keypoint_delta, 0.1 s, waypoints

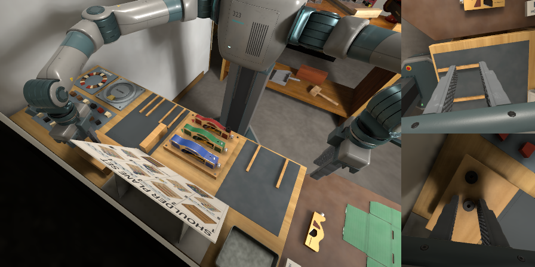R -379 585 348, 0 100 0, 16 0 99, 34. L 363 480 224, 0 100 0, -53 0 -85, 40. Base. Camera 649, 3 81 58, 100 -3 0

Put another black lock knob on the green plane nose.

R500500500505500534494500467 L500500500500501500500500500 B500500500
